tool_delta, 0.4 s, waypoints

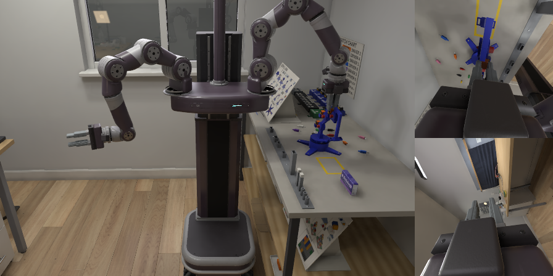R -550 555 1181, -94 0 -35, 3 100 -8, 26. L 532 475 1330, 2 100 9, -100 2 -1, 13. Base. Camera 725, 0 42 91, 100 1 0

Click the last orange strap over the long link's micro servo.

R500500500 L500500504500500500487 B500500500
